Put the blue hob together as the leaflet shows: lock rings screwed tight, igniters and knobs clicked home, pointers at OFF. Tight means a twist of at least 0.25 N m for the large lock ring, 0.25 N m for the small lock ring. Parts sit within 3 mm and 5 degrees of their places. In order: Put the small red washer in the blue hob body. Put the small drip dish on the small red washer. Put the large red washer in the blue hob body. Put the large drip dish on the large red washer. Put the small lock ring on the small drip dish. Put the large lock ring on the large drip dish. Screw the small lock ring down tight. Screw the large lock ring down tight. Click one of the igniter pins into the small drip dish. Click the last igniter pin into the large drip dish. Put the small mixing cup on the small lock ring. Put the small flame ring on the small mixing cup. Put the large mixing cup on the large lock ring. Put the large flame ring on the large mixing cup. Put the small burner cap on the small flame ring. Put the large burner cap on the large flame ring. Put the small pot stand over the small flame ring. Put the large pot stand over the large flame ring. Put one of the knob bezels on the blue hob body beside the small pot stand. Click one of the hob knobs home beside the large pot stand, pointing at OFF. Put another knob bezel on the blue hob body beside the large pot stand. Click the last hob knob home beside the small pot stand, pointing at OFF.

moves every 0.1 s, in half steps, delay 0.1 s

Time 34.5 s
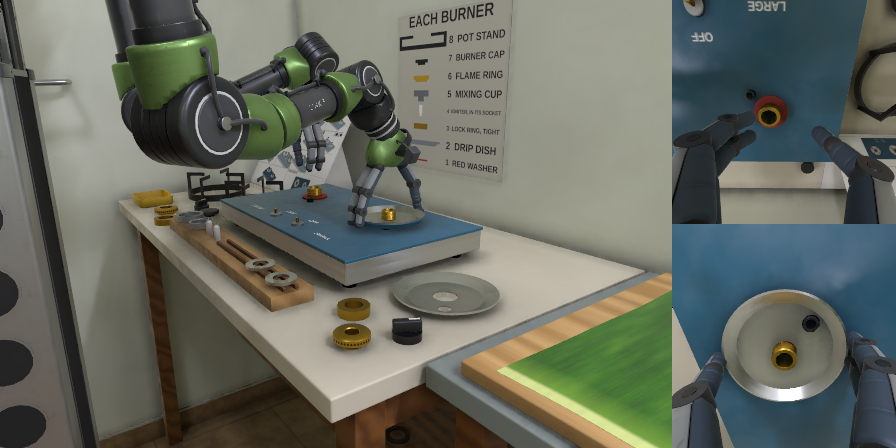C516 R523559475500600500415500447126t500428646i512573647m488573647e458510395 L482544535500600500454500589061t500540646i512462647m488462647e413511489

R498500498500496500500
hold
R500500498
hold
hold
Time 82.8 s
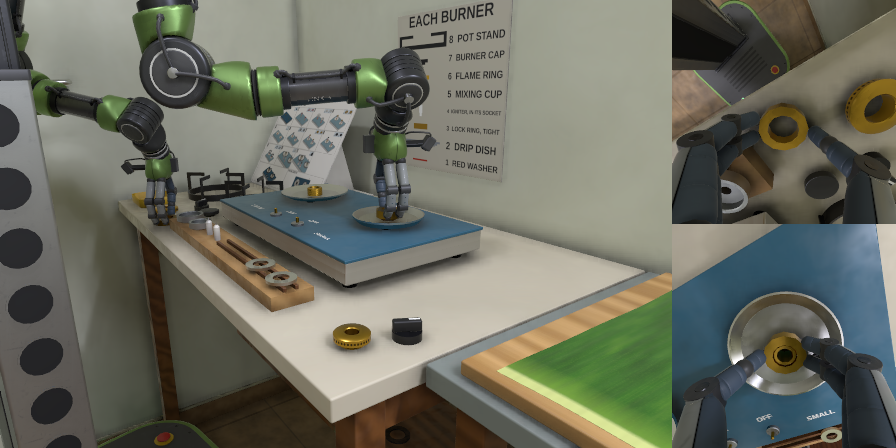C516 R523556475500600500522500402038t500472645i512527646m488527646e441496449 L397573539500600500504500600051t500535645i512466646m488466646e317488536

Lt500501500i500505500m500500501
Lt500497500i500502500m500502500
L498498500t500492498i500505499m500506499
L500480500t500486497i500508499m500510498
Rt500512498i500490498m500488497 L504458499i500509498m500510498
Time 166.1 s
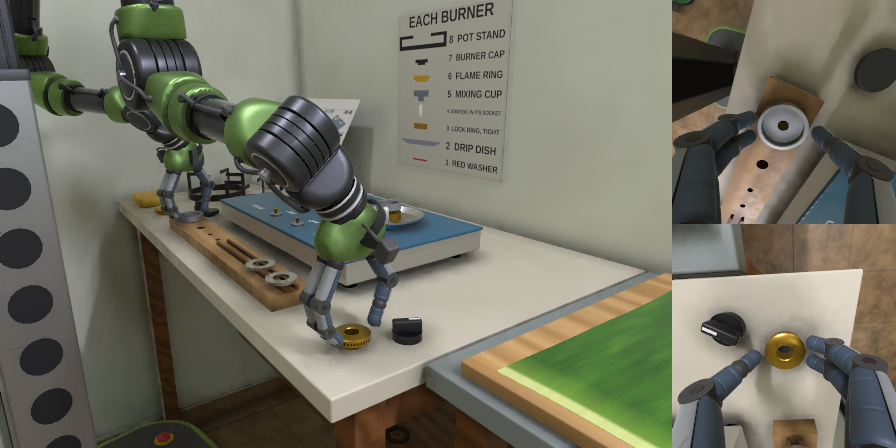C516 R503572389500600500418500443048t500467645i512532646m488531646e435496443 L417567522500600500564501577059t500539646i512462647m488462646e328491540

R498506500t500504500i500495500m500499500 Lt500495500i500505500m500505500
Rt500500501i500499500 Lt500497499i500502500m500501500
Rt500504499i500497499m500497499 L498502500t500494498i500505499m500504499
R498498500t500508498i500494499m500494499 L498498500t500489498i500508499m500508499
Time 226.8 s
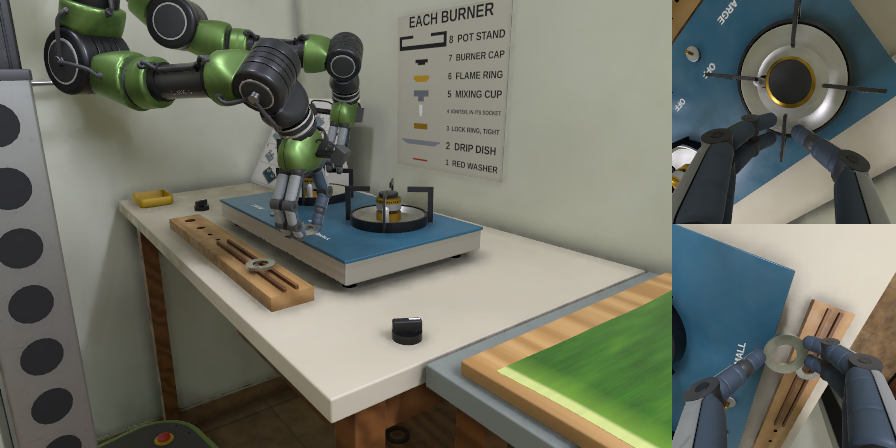C516 R487553441500600499450499413040t500472645i512528647m488529647e400490462 L499544529483598490524514596016t500517645i512484647m488484646e420470524

R500492587502388500500 L423460534511462494500i500499500
R492494589502388500500 L408476539515440493500m500499500
R478496593502392502500 L404488542517420491500
R469500595502400502500 L414496540516406487500
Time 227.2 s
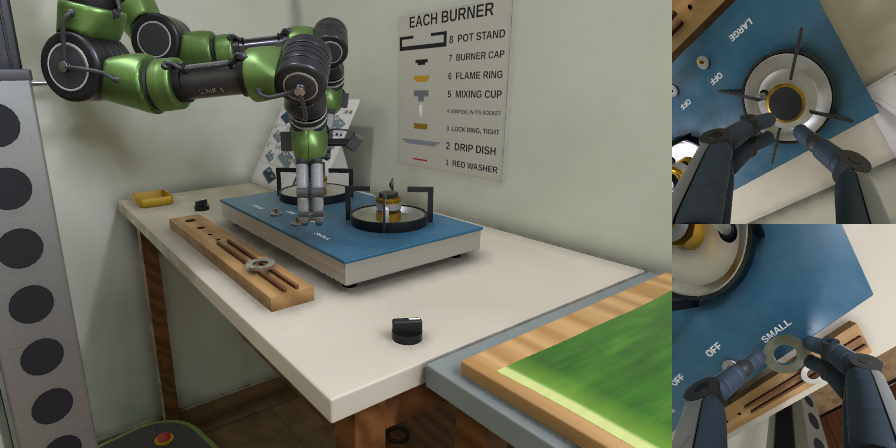C516 R489552455500600499507499400040t500472645i512528647m488529647e405493453 L491538533487599492508509599019t500519646i512482647m488482646e410479525

R460508593502420502500 L447500542513400473500
R457516585502442500500 L482504546509400460500
R461524564502466500500 L511506549503400449500
R471528542 L524508551494398446500
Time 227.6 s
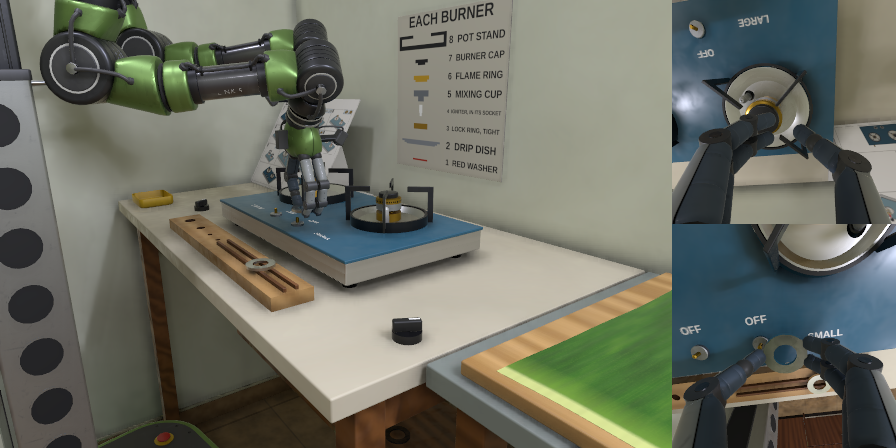C516 R484553469500600499551499414040t500472645i512528647m488529647e407493446 L481538539503600496459504591019t500519646i512482647m488482647e401485528

R484522521 L527506548486396448500
L524506544479394451500
L515502540472392456500
L506502533465390464500
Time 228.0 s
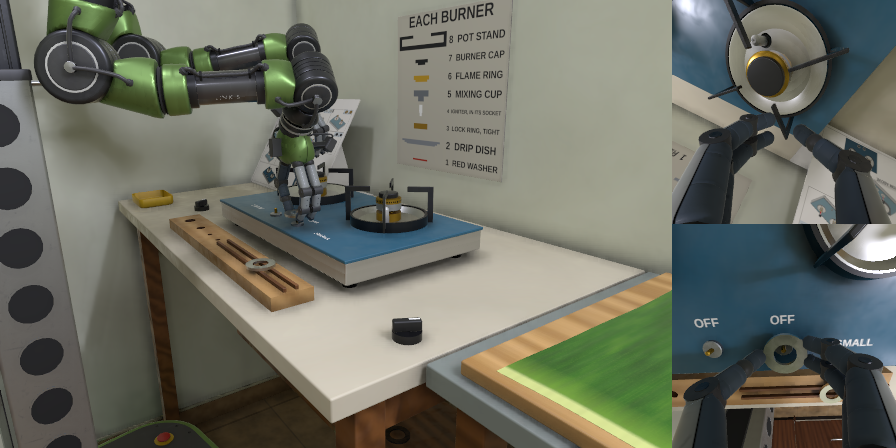C516 R480556474500600500558500418040t500472645i512528647m488529647e406493443 L486539547531595501421525557020t500519646i512482647m488482647e396487531

L491500530460388471500
L482498526457388477500
L467498522457388486500
L457496520456390494500
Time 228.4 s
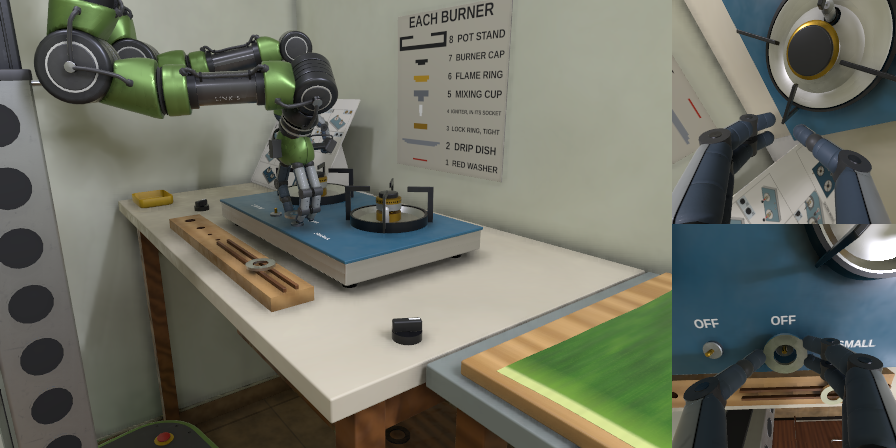C516 R480557474500600500558500418040t500472645i512528647m488529647e406493443 L487539552546589507411546498020t500519646i512482647m488482647e392489535

L444496516455394500500
L433496514454398506500
L423496512455402512500
L415496512459408518500
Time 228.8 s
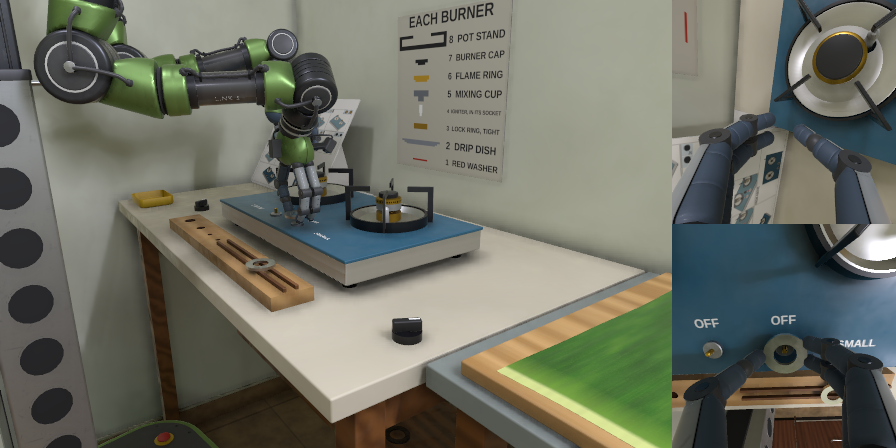C516 R480557474500600500558500418040t500472645i512528647m488529647e406493443 L478539555541590512435538435020t500519646i512482647m488482647e383492537

L404496509463412521500
L398496511466418525500
L390496510470422526500
L386498509472426527500
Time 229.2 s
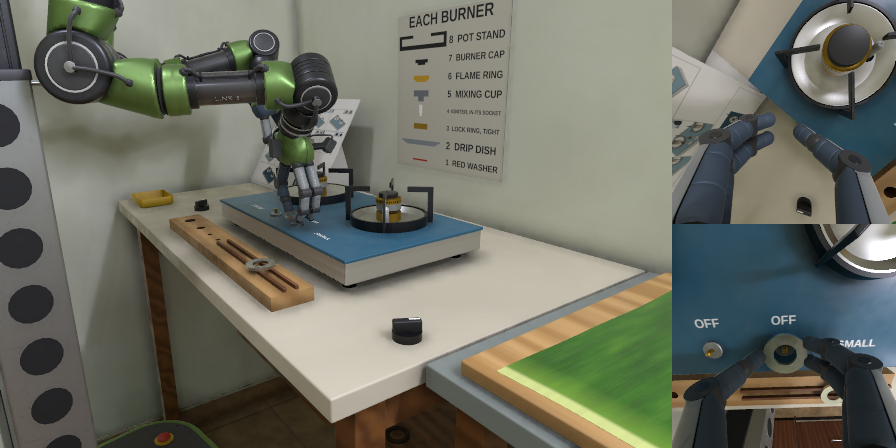C516 R480557474500600500558500418040t500472645i512528647m488529647e406493443 L466538556528596510466519408020t500519646i512482647m488482647e376494537

Rt500508499i500492498m500492498 L381500507477430529500
L381502506481432528500
L383504507485428527500
L388506510488422523500
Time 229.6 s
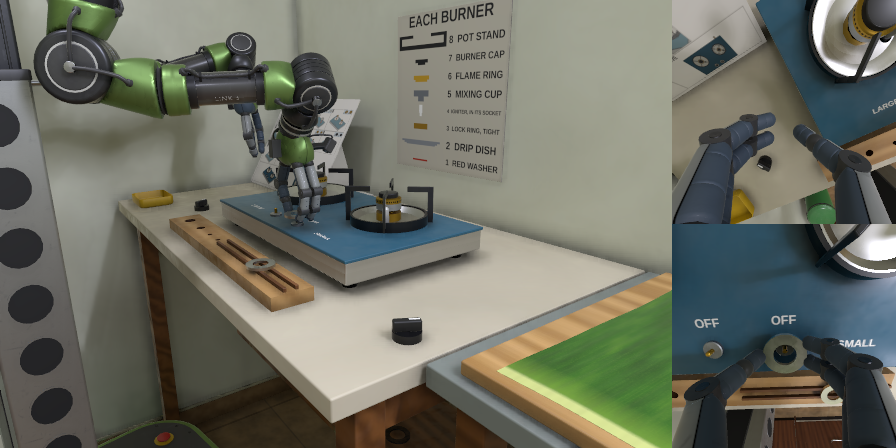C516 R480557474500600500558500418040t500471645i512528646m488528647e406493443 L448538558511599504502504400020t500519646i512482647m488482647e365496534

L399510516491412516500
L411514522495402507500
L416522530498398502500
L415530534500398502500
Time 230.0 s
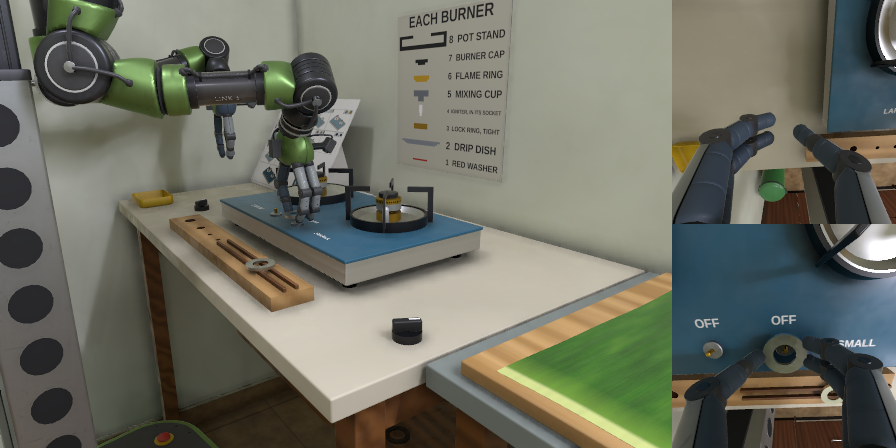C516 R480557474500600500558500418040t500471646i512528646m488528646e406493443 L431540560500600500545500411020t500519646i512482647m488482647e353496527

L410546539500410500500
L410564541500424500500
L421578535502448500500
L440586525502468502500
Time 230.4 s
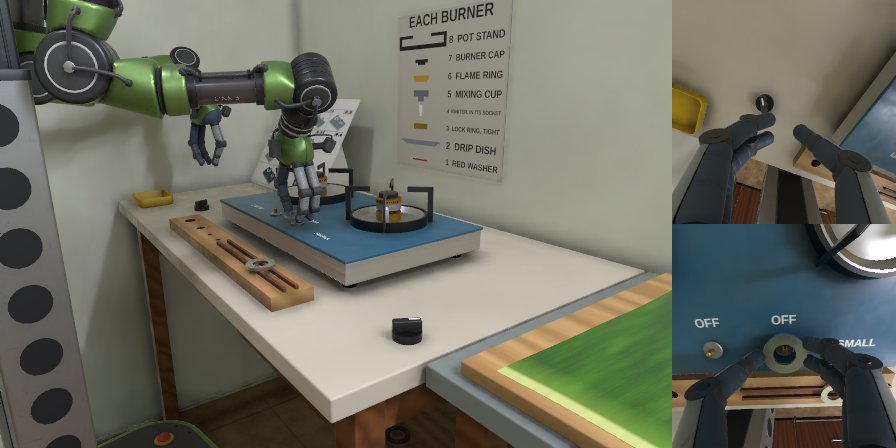C516 R480557474500600500558500418040t500471646i512528646m488528646e406493443 L417548567500600499585499447020t500519646i512482647m488482647e341494514

L460576515
L479558508
L488536502
L496518501
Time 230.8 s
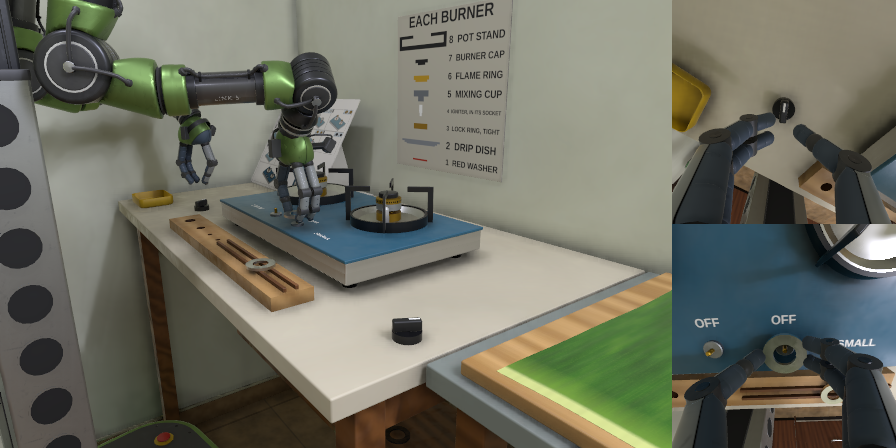C516 R480557474500600500558500418040t500471646i512528646m488528646e406493443 L411558570500600500590500456020t500519646i512482647m488482647e341493511

hold
hold
hold
hold
hold
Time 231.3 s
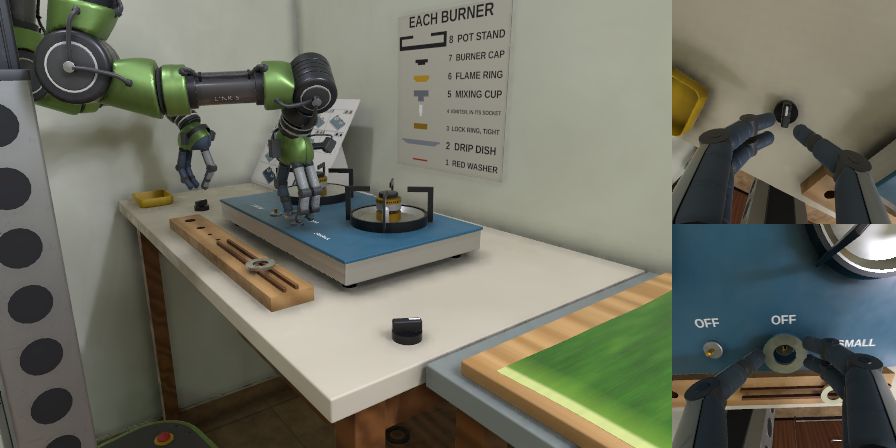C516 R480557474500600500558500418040t500471646i512528646m488528646e406493443 L410560570499600500590501456020t500519646i512482647m488482647e341493511

L500500498
L502500500
hold
hold
hold
L500500498
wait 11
R500500498
R500504498
R500510498
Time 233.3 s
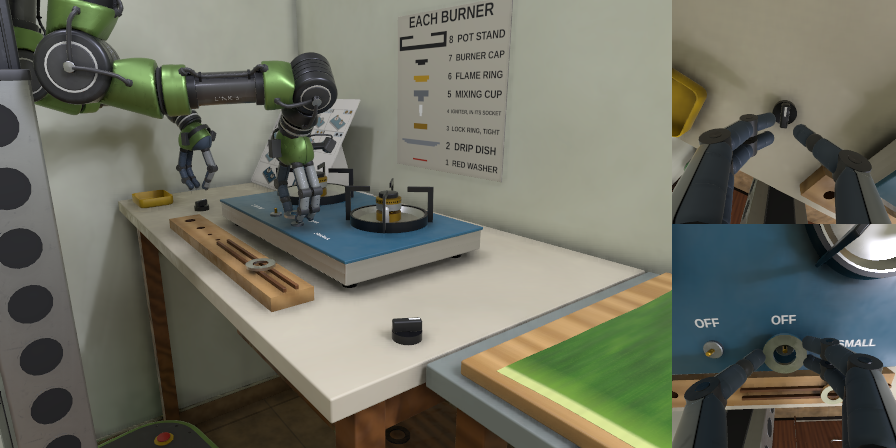C516 R480557474500600500558500418040t500471646i512528646m488528646e406493443 L411561570499600500590501456020t500519646i512482647m488482647e341494511

R500512500
R500514500
R498512500
R498510498
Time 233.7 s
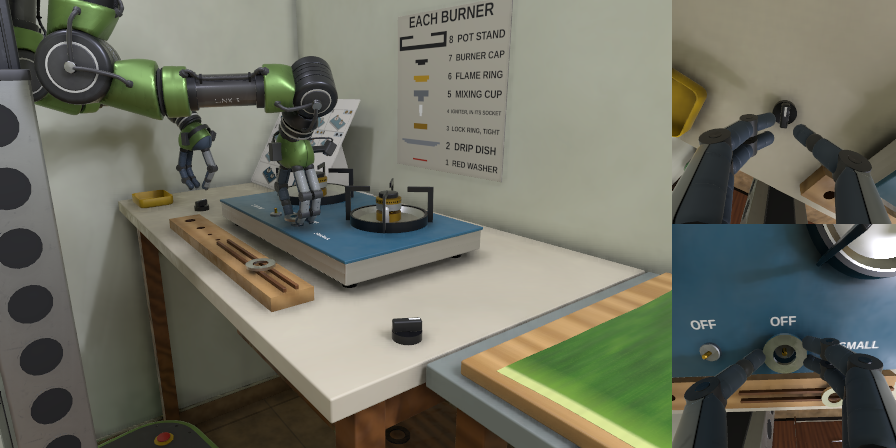C516 R480559474500600500558500418040t500471646i512528646m488528646e406493444 L411561570499600500590501456020t500519646i512482647m488482647e341494511

hold
hold
R500502500
hold
hold
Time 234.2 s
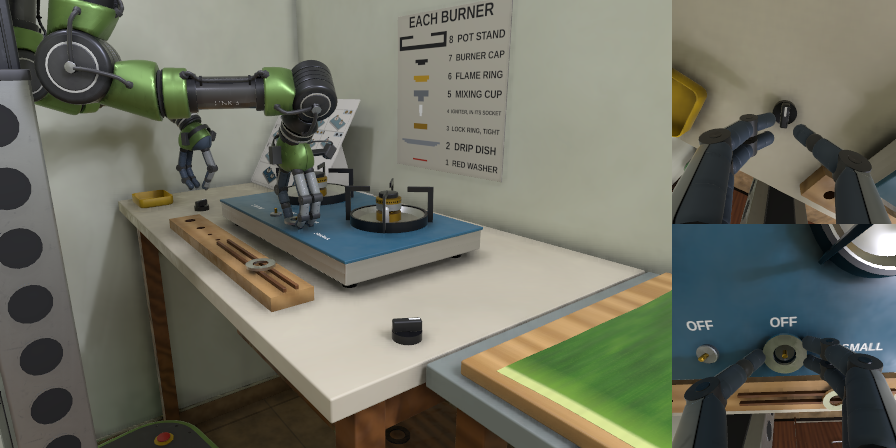C516 R480560474500600500558500418040t500471646i512528646m488528646e406493444 L411561570499600500590501456020t500519646i512482647m488482647e341493511

hold
R500500500t500504499i500496499m500497499 L500514498500502498500
Rt500501500i500499500m500500501 L500528498500504498500
R500498500t500498500i500502500m500501500 L498542498
R500494498t500497500i500503500m500503500 L498548498500504500500
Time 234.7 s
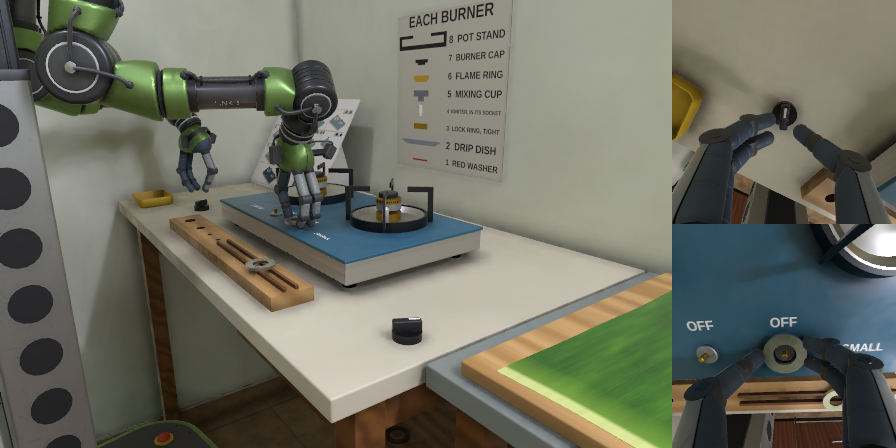C516 R480559474500600500558500418041t500470646i512529647m488529647e407493444 L411563570500600500589500455020t500519646i512482647m488482647e341494512

R501478496t500496500i500504500m500504500 L498544498
R508462490 L500536498t500495500i500505500m500504500
R530456474500506500500 L500524498m500505500
R553458454500516500500 L500514500t500494500i500506500m500505500
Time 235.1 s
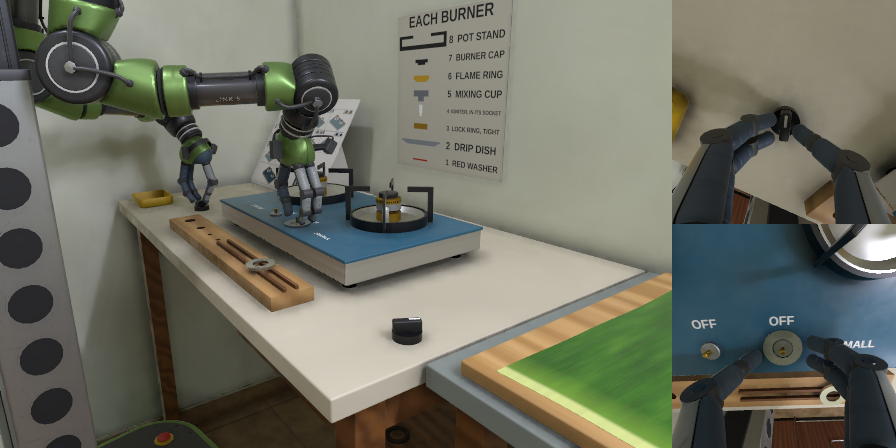C516 R482555473500600500557500418049t500466646i512532647m488532647e407493444 L410570569500600500589500454013t500516646i512485647m488485647e342494513

R571470430500536502500 L500506500t500494500i500506500m500505500
R575480411500556502500 Lt500499500i500503500m500505500
R565490399500576500500 Lt500496498i500503499m500503499
R548496394498590500500 Lt500490495i500507496m500507496
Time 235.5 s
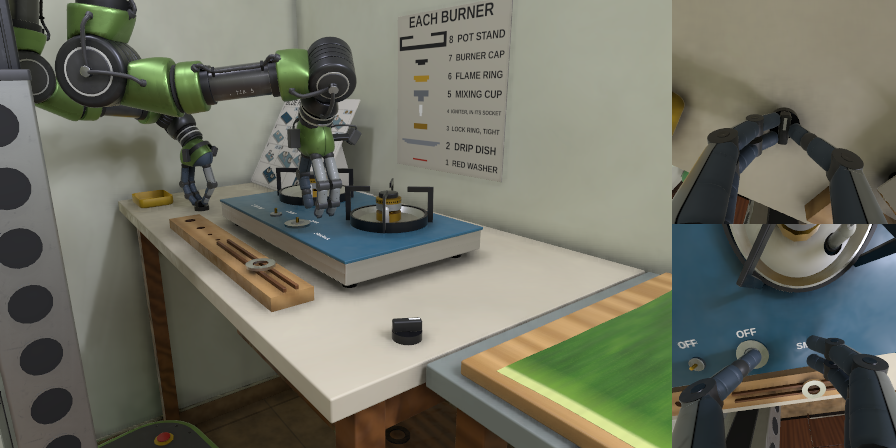C516 R491552463499600501540501408049t500466646i512533647m488533647e412494448 L411571570500600500589500454009t500514646i512488648m488488647e342494513

R521502394498600500500 L498502498t500485493i500511495m500510495
R496504399498606500500 Lt500485493i500512495m500511495
R463508409498606498500
R435512420498602498500
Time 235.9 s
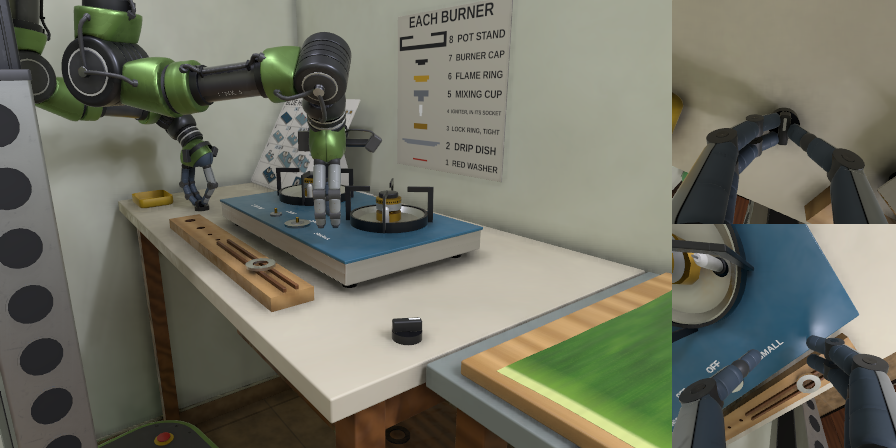C516 R495552445499600501482501402049t500466646i512533646m488533647e410494455 L411571569500600500589500454007t500512645i512488646m488488646e342494513

R402520443498590498500
R378528465498576500500
R375538492498554500500
R386544511498534500500
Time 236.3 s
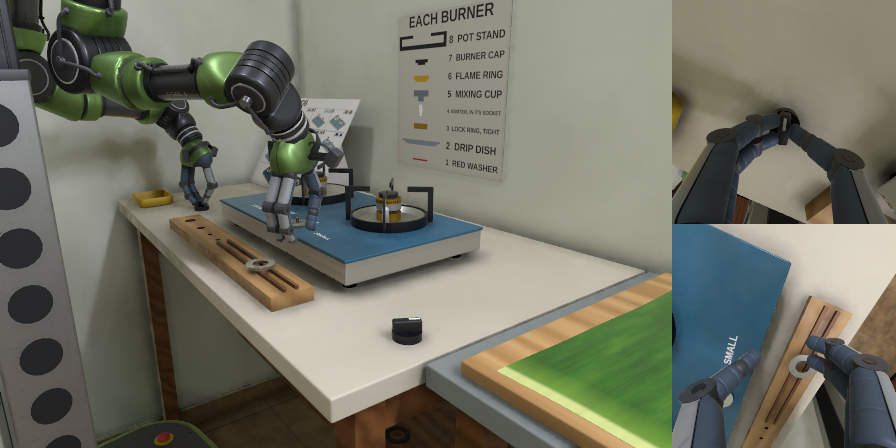C516 R481555438500600501445501417049t500466646i512533647m488533647e401490466 L411571569500600500589500454007t500512645i512488646m488488646e342494513

R418544517
R448540516498508500500
R475528509
hold
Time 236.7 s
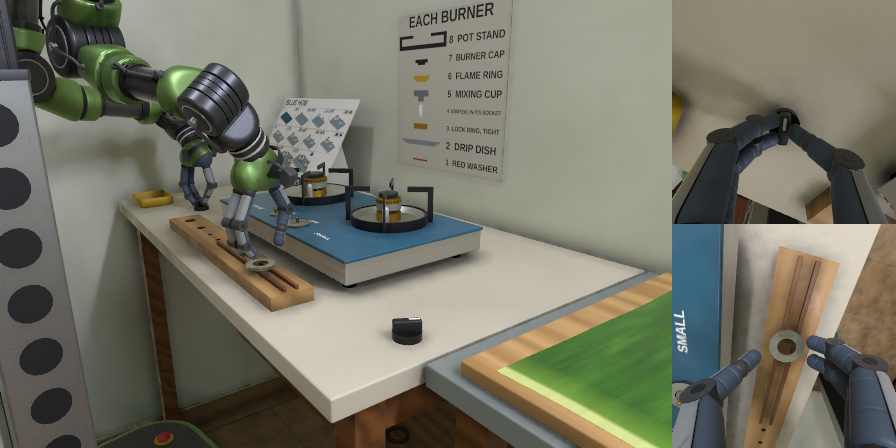C516 R469562440500600500436500423049t500466646i512533647m488533647e393483478 L410571570500600500589500454007t500512645i512488646m488488646e342494513

R496506499
hold
hold
hold
hold
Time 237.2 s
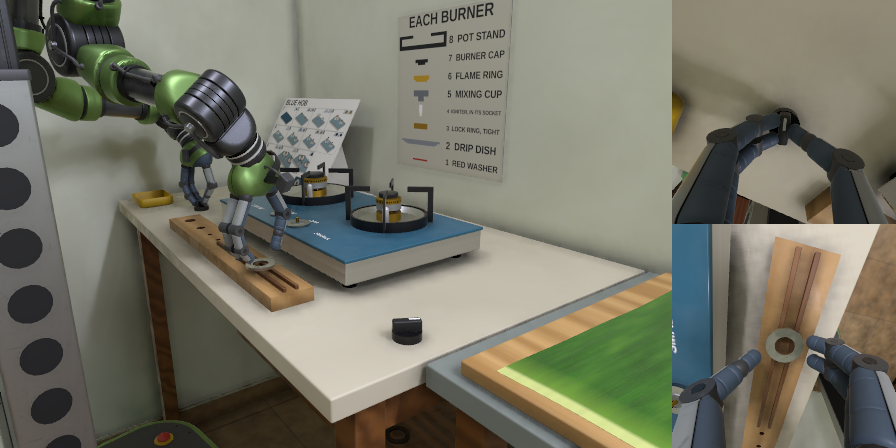C516 R468563441500600500436500423049t500466646i512533646m488533647e393483479 L410571569500600500589500454007t500512645i512488646m488488646e342494513

hold
hold
R502500498
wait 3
R500514500
R502526500
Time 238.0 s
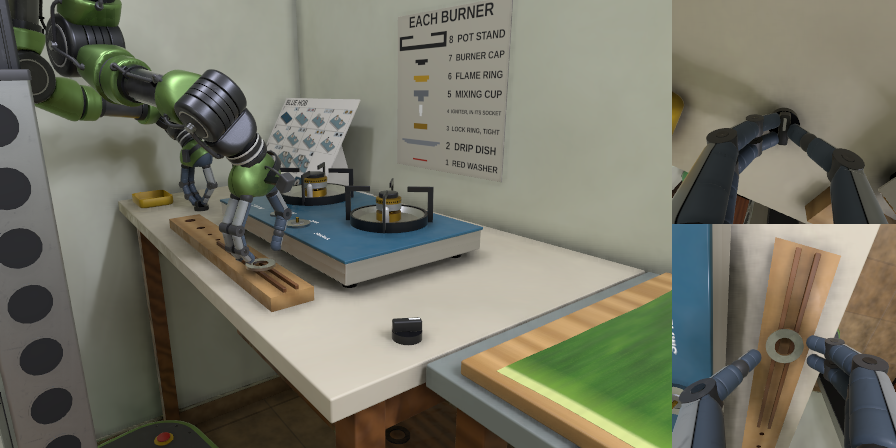C516 R468563440500600500436500423049t500466646i512533647m488533647e393483479 L410571569500600500589500454007t500512645i512488646m488488646e342494513

R502532500
R502528498t500505500i500496500m500496500
R500520498i500495500m500495500
R498512498t500505500i500495500m500495500
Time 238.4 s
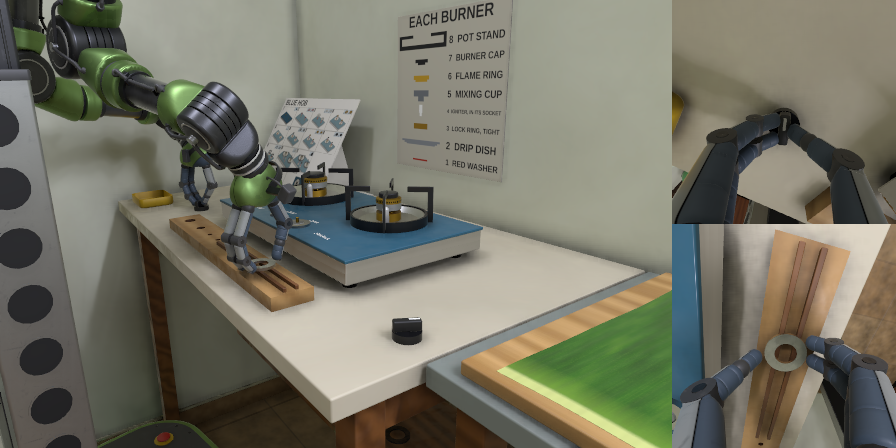C516 R468568440500600500436500423046t500468646i512531647m488531647e394483478 L410571569500600500589500454007t500512645i512488646m488488646e342494513

Rt500501500i500495500m500499500
R498504500t500503499i500499500m500498499
Rt500507498i500497499m500496499
R500498500t500510497i500495498m500493498
R502482500i500494499
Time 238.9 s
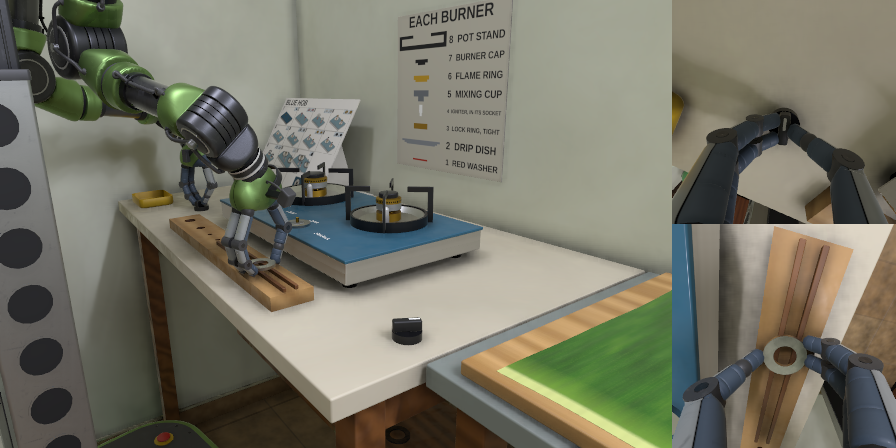C516 R468569440500600500436500423042t500470645i512529647m488529646e394484478 L410571569500600500589500454007t500512645i512488646m488488646e342494513

R508460497
R523430492i500493499m500492499
R545408488t500508499
R579400488500498500500
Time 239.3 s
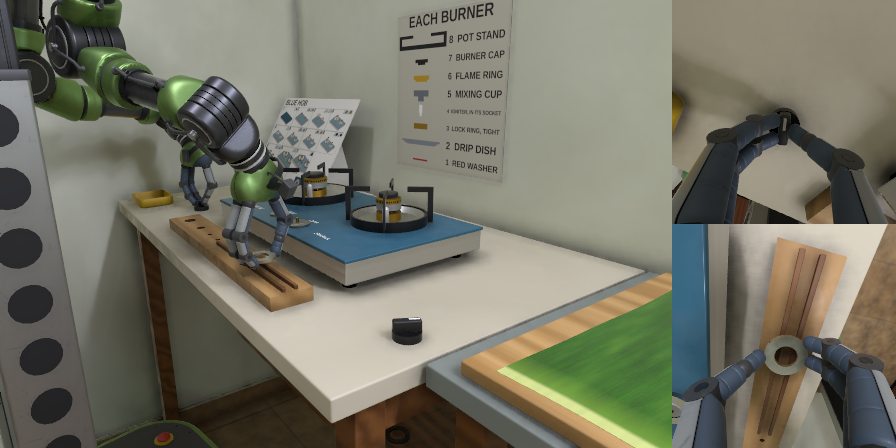C516 R469564440500600500436500423041t500471645i512529647m488529646e393483478 L410571569500600500589500454007t500512645i512488646m488488646e342494513

R609402494
R632414512502494500500
R643428535502492500500
R637444569502488498500
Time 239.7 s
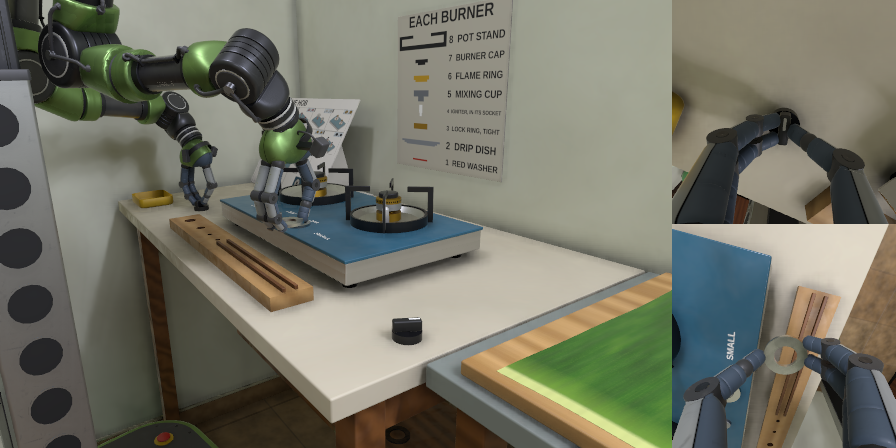C516 R483549439500600500437499423041t500471645i512528647m488529647e397488467 L410571569500600500589500454007t500512645i512488646m488488646e342494513

R624456597500486498500
R594468627502486498500
R565476647502484500500
R525484658502482500500
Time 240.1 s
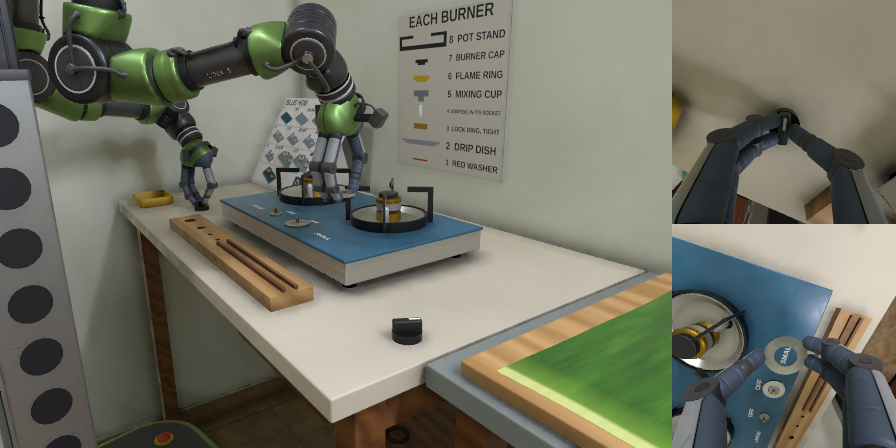C516 R503541451500600499442499418041t500471645i512528647m488529647e409494452 L411571569500600500589500454007t500512645i512488646m488488646e342494513

R491490662502482500500
R451498653502482498500
R416504641502484498500 Lt500487495i500513495
R385512617502486500500
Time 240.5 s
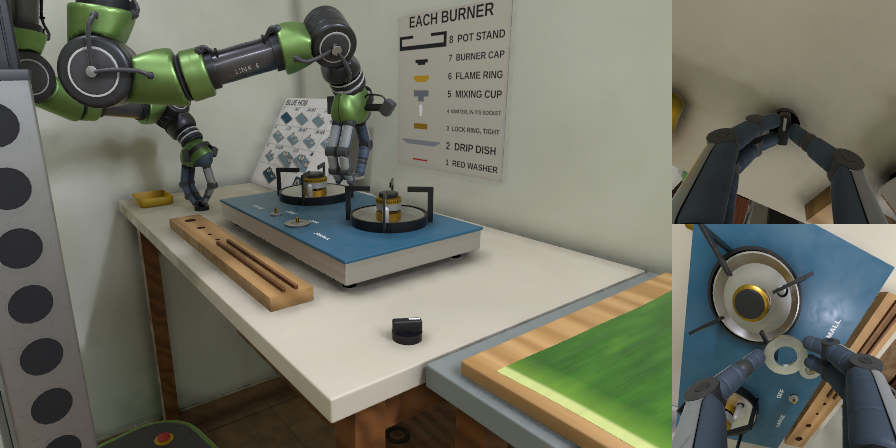C516 R505539476500600499450499413041t500471645i512528647m488529647e413495445 L411571569500600500589500454007t500512645i512488646m488488646e342494513

R364522592502488500500
R352538558502490500500
R353552531
R375566507
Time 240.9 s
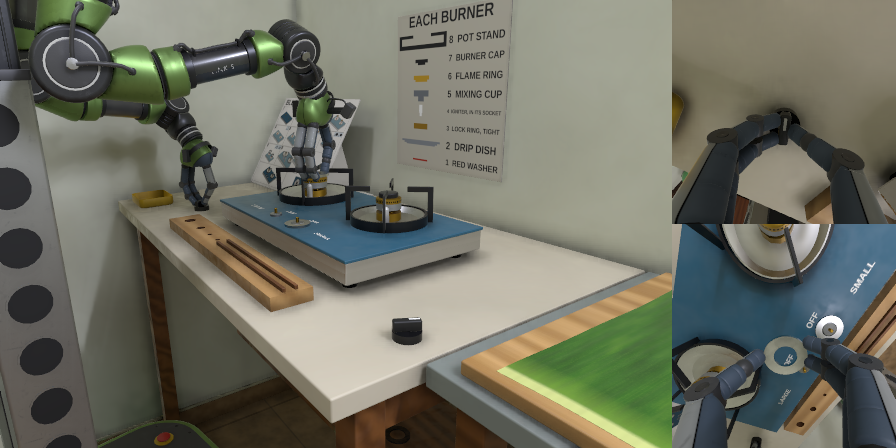C516 R487542493500600499456500410041t500471645i512528647m488529647e405492433 L411571569500600500589500454007t500512645i512489646m488488646e342494513

R406574495
R442566492
R468554494
R485532497
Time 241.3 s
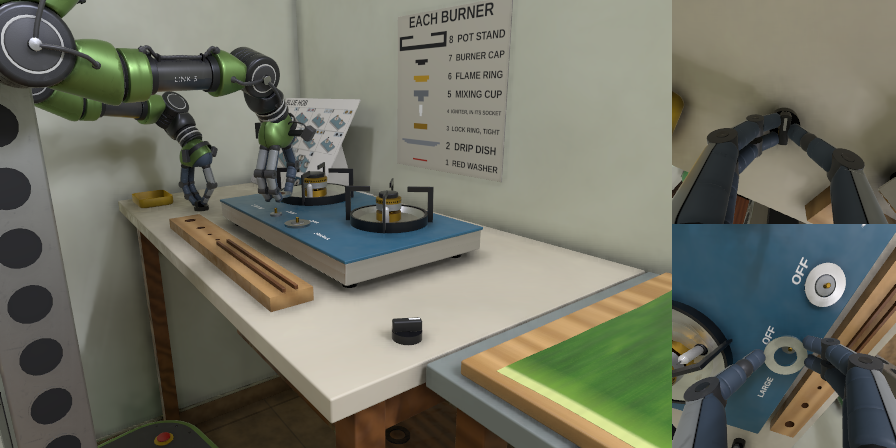C516 R470553494500600500457500410041t500471645i512528647m488529647e400487420 L410571569500600500589500454007t500512645i512489646m488488646e342494513

hold
hold
hold
hold
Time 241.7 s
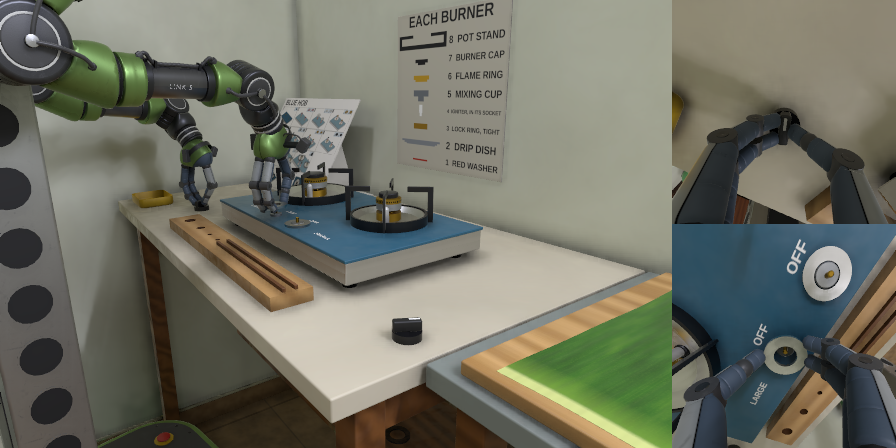C516 R469557494500600500457500410041t500471645i512528647m488529647e400486419 L410571569500600500589500454007t500512645i512489646m488488646e342494513

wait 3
R502500500
R502502500
R502506500
R500510498
R500512498
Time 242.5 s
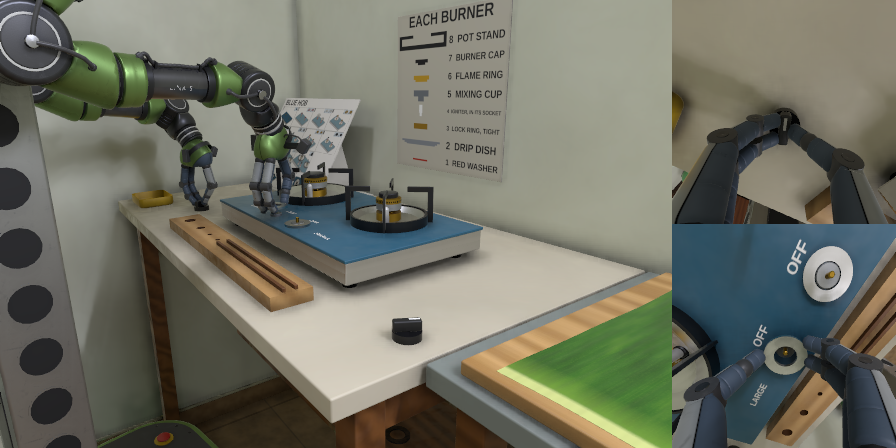C516 R469557493500600500457500410041t500471645i512528647m488529647e400486419 L410571569500600500589500454007t500512645i512489646m488488646e342494513

R498514498
R500514500
R500510500
R500506500
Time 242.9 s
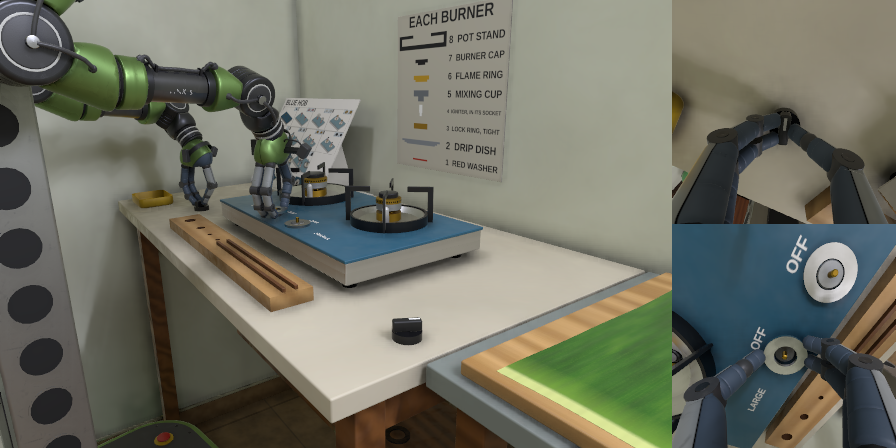C516 R469559493500600500457500410041t500471645i512528647m488529647e400486419 L410571569500600500589500454007t500512645i512489646m488488646e342494513

R500500500
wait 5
R498498500t500507498m500493498
Rt500503499i500497499m500497499 L500496500
R498496498t500499500i500501500m500501500 L502478498
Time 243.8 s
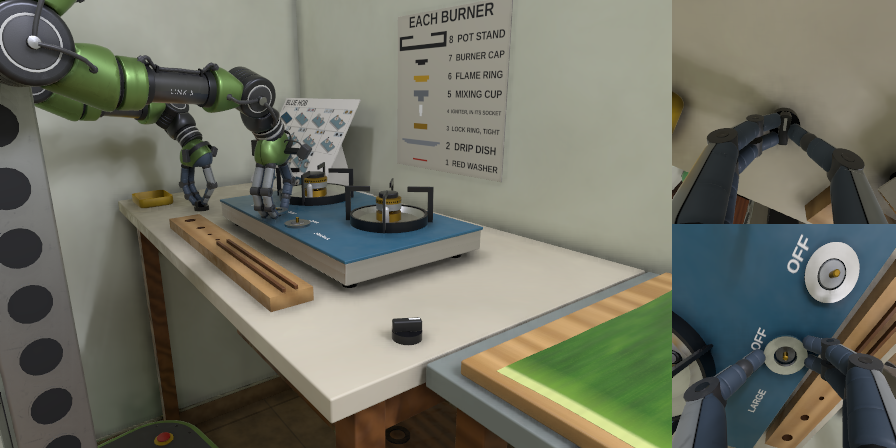C516 R469559493500600500457500410041t500471645i512528647m488529647e400486419 L410571569500600500589500454007t500512645i512489646m488488646e342494513

R500492498t500499500i500502500m500502500 L503456493
R500474498t500497500i500503500m500503500 L514430477
R504452499500498500500t500497500i500503500m500503500 L529414456500502500500
R517420505500496500500 L551412424500506500500
